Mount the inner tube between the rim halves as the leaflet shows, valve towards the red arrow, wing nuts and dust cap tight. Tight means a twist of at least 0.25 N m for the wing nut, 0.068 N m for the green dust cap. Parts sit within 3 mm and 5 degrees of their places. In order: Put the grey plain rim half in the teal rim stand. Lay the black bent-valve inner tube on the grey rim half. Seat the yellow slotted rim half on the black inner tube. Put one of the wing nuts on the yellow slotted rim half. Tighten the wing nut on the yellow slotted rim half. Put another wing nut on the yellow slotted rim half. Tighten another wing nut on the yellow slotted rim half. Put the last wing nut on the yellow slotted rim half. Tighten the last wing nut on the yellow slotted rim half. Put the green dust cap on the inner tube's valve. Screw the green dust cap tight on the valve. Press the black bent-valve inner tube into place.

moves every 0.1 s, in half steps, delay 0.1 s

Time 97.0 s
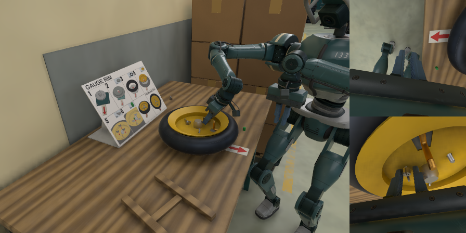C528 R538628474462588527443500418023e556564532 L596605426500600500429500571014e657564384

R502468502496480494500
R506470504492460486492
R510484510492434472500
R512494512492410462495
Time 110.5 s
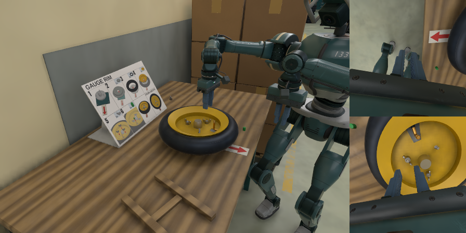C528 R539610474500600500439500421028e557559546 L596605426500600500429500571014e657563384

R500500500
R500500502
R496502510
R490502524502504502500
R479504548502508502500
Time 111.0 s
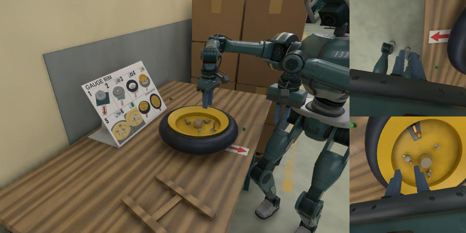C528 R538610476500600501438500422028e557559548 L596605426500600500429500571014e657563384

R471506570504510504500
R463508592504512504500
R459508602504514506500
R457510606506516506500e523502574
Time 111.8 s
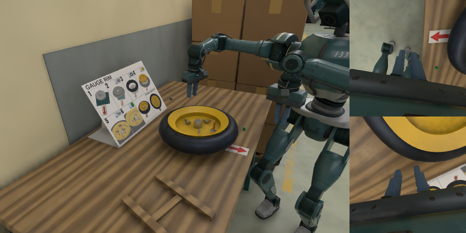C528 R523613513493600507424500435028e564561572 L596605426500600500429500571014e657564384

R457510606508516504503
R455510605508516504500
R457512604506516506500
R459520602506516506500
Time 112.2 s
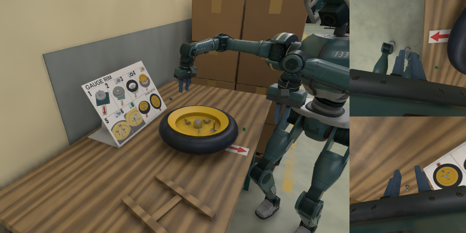C528 R513616538491599513416500445031e570564583 L596605426500600500429500571014e657564384

R461530600508516504500
R461542594508516504500
R461550594508516504500
R463556592506516504500
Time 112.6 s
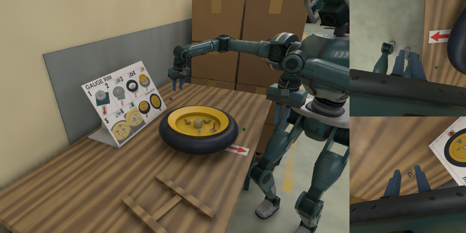C528 R505624559491598520411500455031e573566587 L596605426500600500429500571014e657564384

R465560590506516504500e500506502
R469556580506514504500e496504496
R473548568506512504500e492506492
R479534546504508502500e492508490
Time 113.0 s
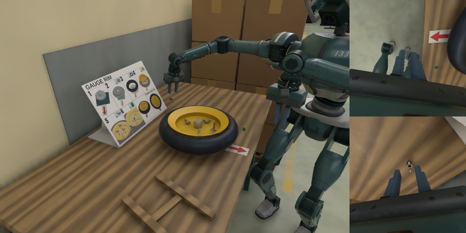C528 R500634574491597524407500464031e573567587 L596605426500600500429500571014e657563384

R486520528504504502500e494506492
R494508512e494502496
R498502504e500498500
hold
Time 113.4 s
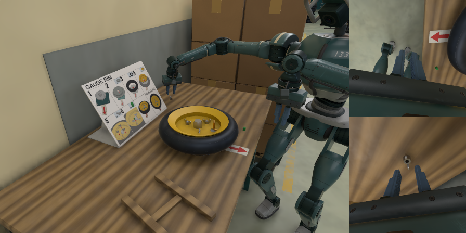C528 R497638580491596526406500467031e572569585 L596605426500600500429500571014e657563384

hold
R500512494
R500524492
R500528492
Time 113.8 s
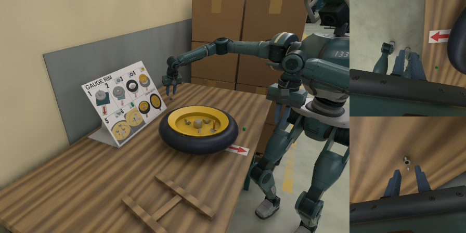C528 R497640579491596526406500467031e571569585 L596605426500600500429500571014e657563384

R500526496
R500524500
R500520500
R500512500
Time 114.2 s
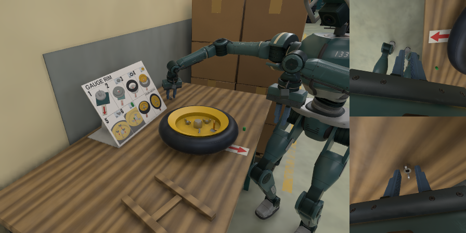C528 R497645578491596526406500467031e571570584 L596605426500600500429500571014e657563384

hold
hold
R500500500500500500470
hold
hold
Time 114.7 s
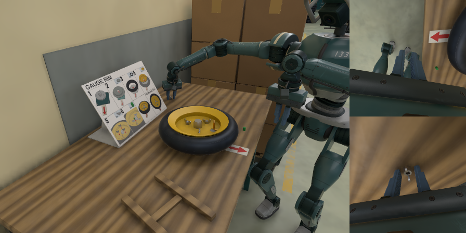C528 R497646578491596526406500467025e570570583 L596605426500600500429500571014e657563384

hold
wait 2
R500498500
R500488500
R500472498
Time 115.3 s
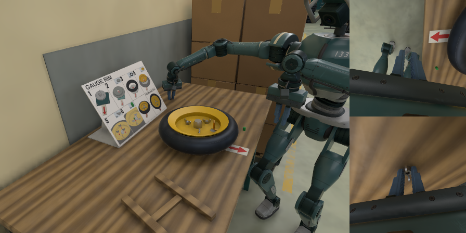C528 R497646578491596526406500467016e570570583 L596605426500600500429500571014e657563384

R502452490500498500500
R506438476500492500500
R515432450500482500500
R521432424500474500500
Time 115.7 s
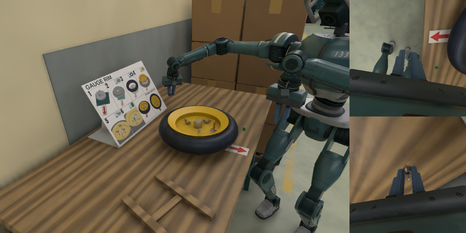C528 R498635575489596526407500463016e573568586 L596605426500600500429500571014e657563384

R523430410500470500500
R523432408500470498500
R523436406500470498500
R525440406500470498500
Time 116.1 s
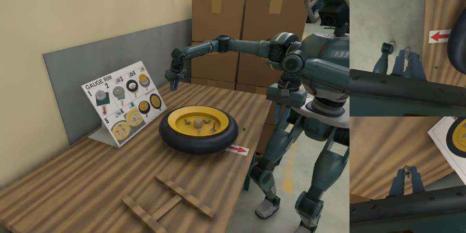C528 R503621557484596523417500444016e572565586 L596605426500600500429500571014e657563384

R527448402500470500500e484480476
R527460400500470500500
R527474394500468500500
R527488390500468498500
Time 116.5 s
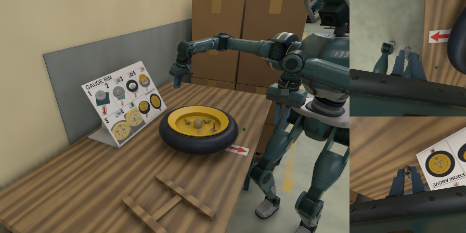C528 R507611539480596520429500429016e569562582 L596605426500600500429500571014e657563384

R529496386500468498500
R529498386498468500500
R529500388498470500500e475490442
R529504388500470500500e477488438
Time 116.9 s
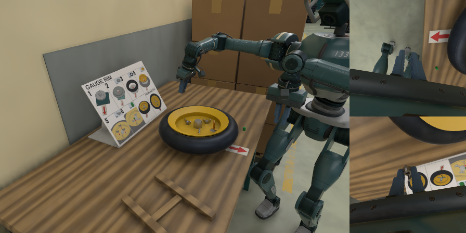C528 R513610515476596515448500415016e564561571 L596605426500600500429500571014e657563384

R531506386500468500500e477490430
R529512388500468500500e481494430
R529518390498470500500
R529524390498470500500
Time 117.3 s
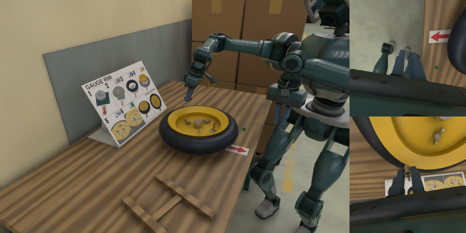C528 R520612489473596509471501404016e558559553 L596605426500600500429500571014e657564384

R529528390500468500500
R529530392500468500500
R525528402500472500500
R523524414498476500500
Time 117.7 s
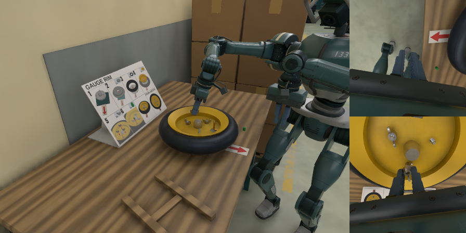C528 R525617469473596503490501401016e556560540 L596605426500600500429500571014e657563384

R517518438498482500500
R510512462498488500500
R504504484
hold
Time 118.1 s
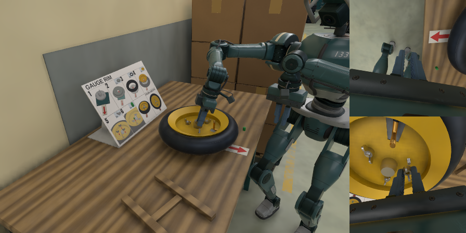C528 R528621455473596499504500400016e557563529 L596605426500600500429500571014e657563384

hold
hold
R498502500
R496506500
R496510500
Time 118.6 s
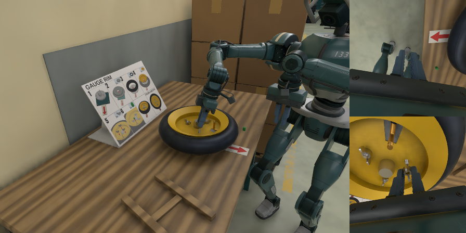C528 R528621455473596498504500400016e557563529 L596605426500600500429500571014e657563384

R498512502
R500512502500504500500
R500512502500514500500
R500512500500524500500
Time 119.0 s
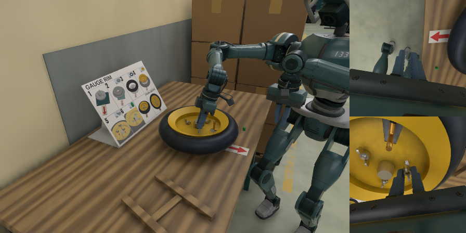C528 R528623455473596499502500400016e557564528 L596605426500600500429500571014e657563384

R500510500502530500500
R500510500500532500500
R500510500500532500500
R500510500500526500500e504498486
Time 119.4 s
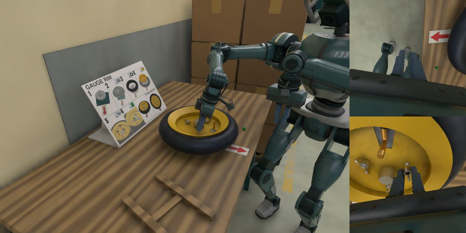C528 R528625455473596505484500401016e557565525 L596605426500600500429500571014e657563384

R500508500500514500500
R500506500
R500506500
R500508500
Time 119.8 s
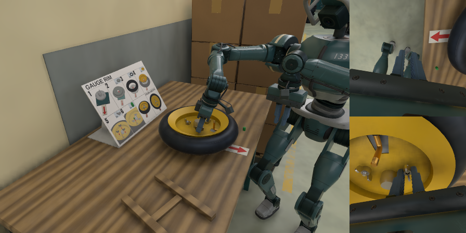C528 R528627455474596508472500404016e558565523 L596604426500600500429500571014e657564384

hold
hold
R500504502500532500500
R500504502500562500500
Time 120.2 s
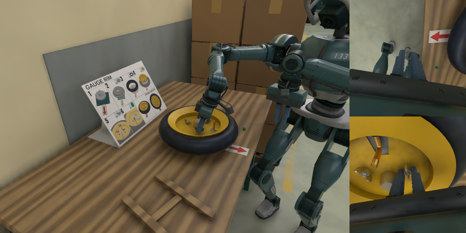C528 R528628455474596508470500405016e558565523 L596605426500600500429500571014e657564384

R500506502500576500500
R500506502500576500500
R500506502500578500500
R500506502500572500510
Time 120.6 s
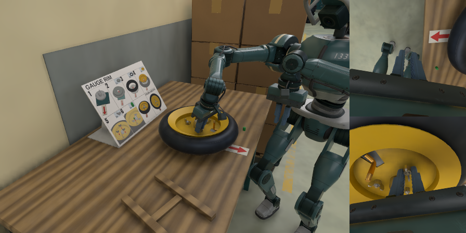C528 R528628455482596521425500434016e559566516 L596605426500600500429500571014e657564384

R500506500500546500507
R500506500500520500500
hold
R500496500
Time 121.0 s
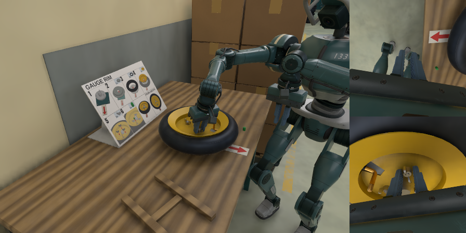C528 R528629456488596525409500457023e561568511 L596605426500600500429500571014e657564384

R500488500
R500476500498496500497
R498468498496482498500
R494470498492462494493
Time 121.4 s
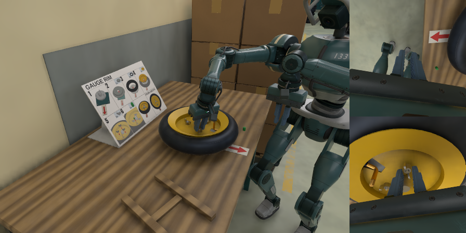C528 R528624455487596523412500453020e560566512 L596605426500600500429500571014e657564384

R488480496488432490500
R484492496486408484495
R484498494486398480500
R484500494490398478494
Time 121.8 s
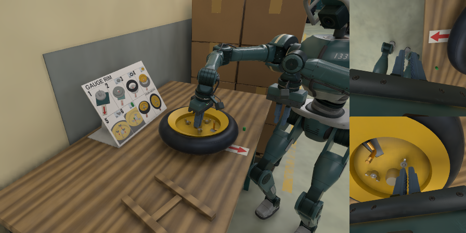C528 R525622455488599509445501416006e559565518 L596605426500600500429500571014e657564384

R486504494494410480500
R490510496496426484500
R494516498498456490500
R498518502
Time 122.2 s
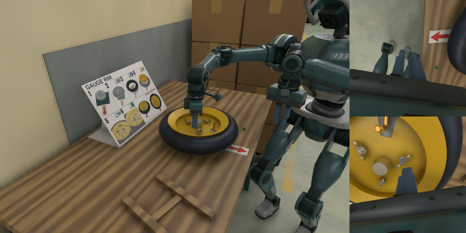C528 R523623454500600500502500400000e558567520 L596605426500600500429500571014e657564384

R500512516
R504506532
R516502532
R530500520
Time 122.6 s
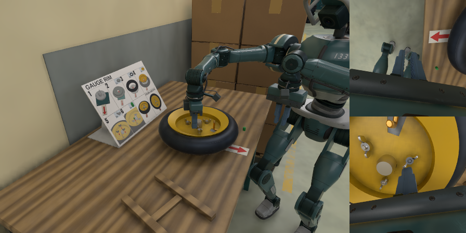C528 R523625458500600500504500400000e557569523 L596605426500600500429500571014e657564384

R536500510
R538500504
R538500492
R532500478
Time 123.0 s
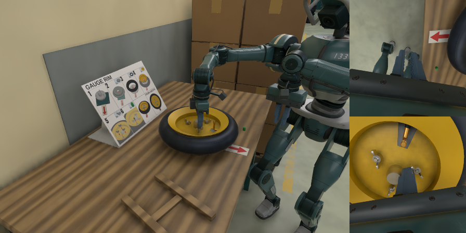C528 R531625460500600500504500400000e556568529 L596605426500600500429500571014e657564384

R520500464
R506500458
R492500458
R474500466
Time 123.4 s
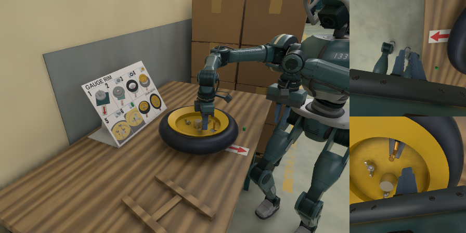C528 R533625452500600501504501400000e558569522 L596605426500600500429500571014e657564384

R462502482
R458502494
R458500510
R464500524
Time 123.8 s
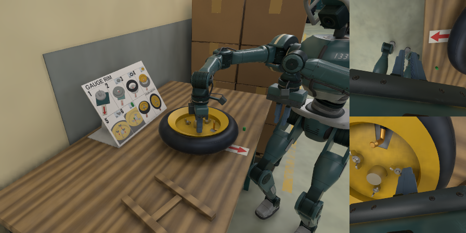C528 R527625450501600500504500400000e559569517 L596605426500600500429500571014e657564384

R478500536
R492500542
R508502540
R524502530
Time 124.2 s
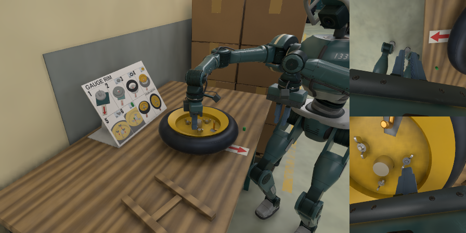C528 R523625457500600500504500400000e558569521 L596605426500600500429500571014e657564384

R534500516e496492534 Le500500500
R536500506
R540500496
R540500488
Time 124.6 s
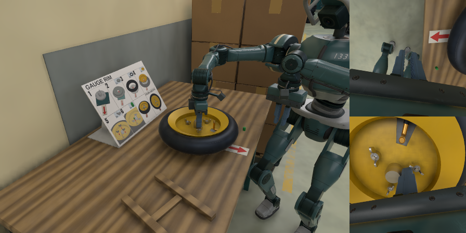C528 R529626460500600500504500400000e557568529 L596605426500600500429500571014e657564384

R526500488
hold
hold
hold
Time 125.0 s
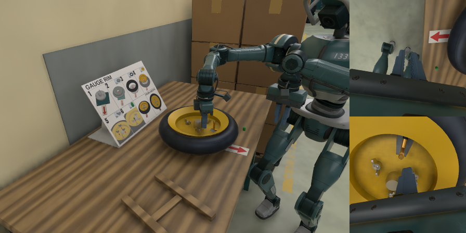C528 R533626458500600500504500400000e557568529 L596605426500600500429500571014e657564384

R504500482e502492484 Le502492498
R504500466
R494500456
R484500460
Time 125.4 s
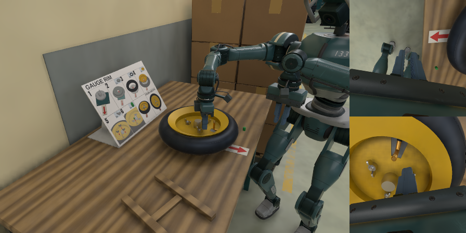C528 R533626453500600500504500400000e558567523 L596605426500600500429500571014e657563384

R470500476
R460500490
R456500506
R460502518
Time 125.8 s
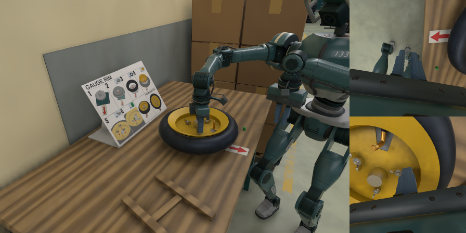C528 R526626450501600500504500400000e559568516 L596605426500600500429500571014e657563384

R474502532
R488500540
R502500542
R514500538
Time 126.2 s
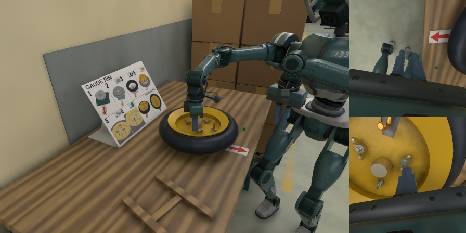C528 R523626457500600500504500400000e557568523 L596605426500600500429500571014e657563384

R526502524
R534500508
R542500498
R544500492
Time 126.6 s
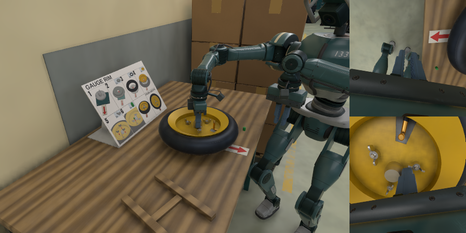C528 R528626460500600500504500400000e557567528 L596605426500600500429500571014e657563384

R532500478
R516500464
R502502456
R494502456
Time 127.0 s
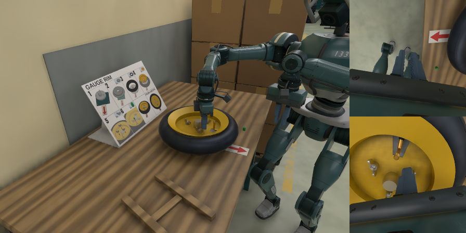C528 R533626455500600501504501400000e557567526 L596605426500600500429500571014e657563384

R476500468
R462500484
R456500498
R456500508
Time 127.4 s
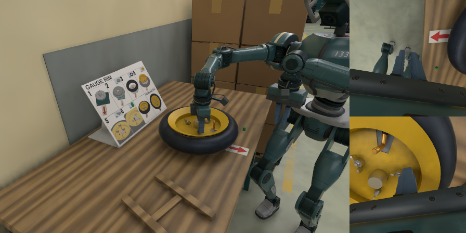C528 R529626450501600500504500400000e559568518 L596605426500600500429500571014e657563384

R468500524
R484500538
R493500546
R501500546
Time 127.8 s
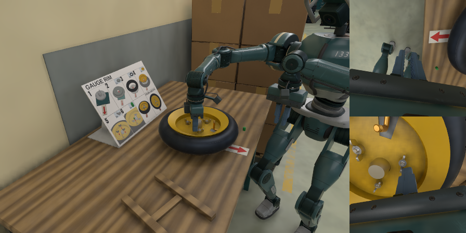C528 R523626454500600500504500400000e558568519 L596605426500600500429500571014e657563384

R520502530
R536500512
R544500502
R544500498
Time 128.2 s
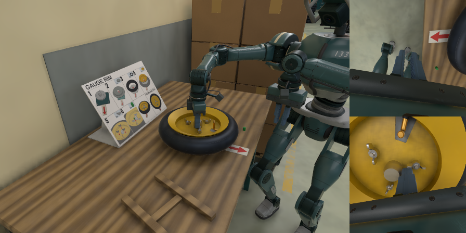C528 R527626460499600500504500400000e557568528 L596605426500600500429500571014e657563384

R536500484
R522500468
R510502458
R500502456
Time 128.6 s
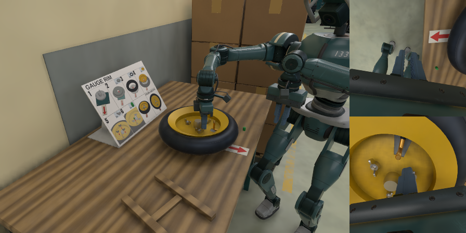C528 R533626456500600501504501400000e557568527 L596605426500600500429500571014e657563384

R482500464
R466500476
R458500492
R458498500
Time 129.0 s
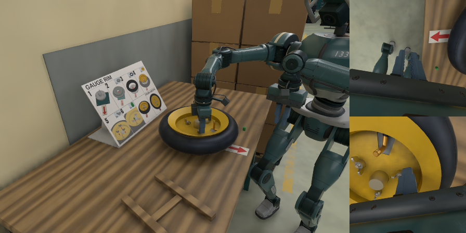C528 R529627450501600500504500400000e559568518 L596605426500600500429500571014e657563384

R470490502
R488480502500498502510
R502480506500490502509
R508486512500480500518
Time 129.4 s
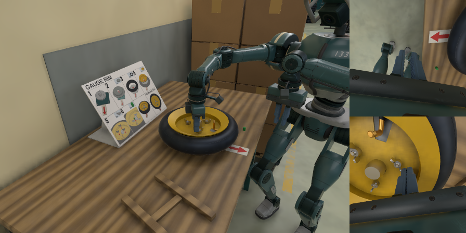C528 R525623450500600500507500400008e559567516 L596605426500600500429500571014e657563384

R512494516500472500500
R514498518500468500518
R512500518500468500500
R510500516500472500500
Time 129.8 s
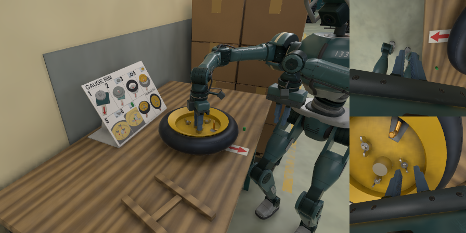C528 R527623454500600500528500404027e558567522 L596605426500600500429500571014e657563384

R506502510500484500500
hold
R502500500
hold
R500500498500502500500
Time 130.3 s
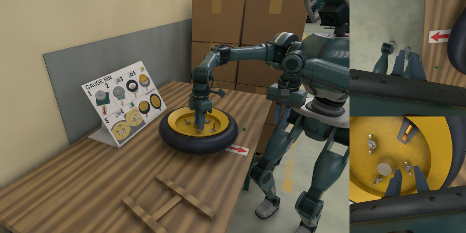C528 R528623455500600500535500406027e557567524 L596605426500600500429500571014e657563384

R500506498500510500500
R502514498500518498500
R502522500500516498500
R500524500
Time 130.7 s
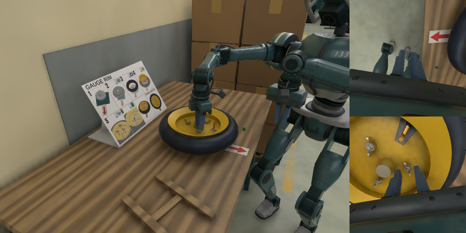C528 R529624455500600500529500404027e557567523 L596605426500600500429500571014e657563384

R500522500
R500518500500500500473
R500512500
hold
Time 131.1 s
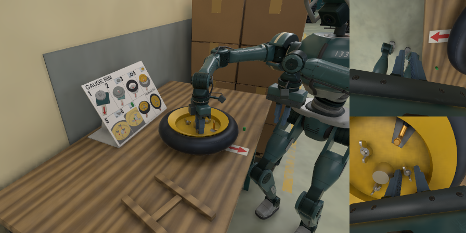C528 R529628455501600500526500403025e557569523 L596605426500600500429500571014e657563384

hold
R500500500500508500500
R500500500500546500500
R500500500500586500500
